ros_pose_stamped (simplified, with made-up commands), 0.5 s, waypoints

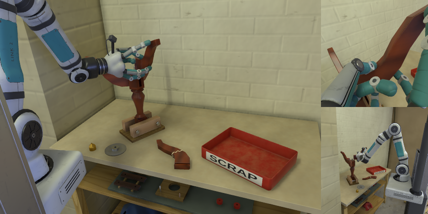R 600 -180 360, 66 -75 -5, -33 -23 -92, 65, tips 0 -6 144, 111 -36 130, 27 42 152, -38 54 149, 20 6 93. Base. Camera -384 -452 626, 89 19 -42, 17 -98 -8
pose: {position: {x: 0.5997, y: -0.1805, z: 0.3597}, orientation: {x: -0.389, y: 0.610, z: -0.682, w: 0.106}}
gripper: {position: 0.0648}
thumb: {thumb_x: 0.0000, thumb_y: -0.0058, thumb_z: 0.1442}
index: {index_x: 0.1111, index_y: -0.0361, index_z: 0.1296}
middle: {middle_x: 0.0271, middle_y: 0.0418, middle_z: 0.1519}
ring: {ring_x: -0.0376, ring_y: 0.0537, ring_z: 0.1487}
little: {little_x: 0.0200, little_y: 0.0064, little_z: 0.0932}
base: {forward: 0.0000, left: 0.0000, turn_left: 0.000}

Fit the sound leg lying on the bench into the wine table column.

pose: {position: {x: 0.6003, y: -0.1808, z: 0.3483}, orientation: {x: -0.390, y: 0.592, z: -0.695, w: 0.119}}
gripper: {position: 0.0496}
thumb: {thumb_x: 0.0000, thumb_y: 0.0086, thumb_z: 0.1350}
index: {index_x: 0.1108, index_y: -0.0360, index_z: 0.1296}
middle: {middle_x: 0.0204, middle_y: 0.0275, middle_z: 0.1495}
ring: {ring_x: -0.0299, ring_y: 0.0401, ring_z: 0.1485}
little: {little_x: 0.0197, little_y: 0.0066, little_z: 0.0936}
base: {forward: 0.0001, left: -0.0001, turn_left: 0.000}
